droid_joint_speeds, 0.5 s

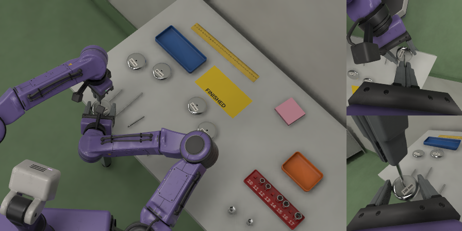R joints 108 36 64 129 1 96 80, 529 -90 938, 87 -2 -50, -3 -100 0, 70. L joints 120 -9 67 53 -16 -107 47, 530 -90 1030, 0 0 -100, 67 74 0, 5. Torso joints 683. Camera -253 -291 2643, 41 -2 -91, 4 -100 4

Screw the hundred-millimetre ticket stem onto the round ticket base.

[0.00, 0.00, 0.00, 0.00, 0.01, 0.00, 0.00, 0.37, -0.27, 0.05, 0.47, -0.03, -0.34, -0.32, -1.83, 1.00, -0.002]
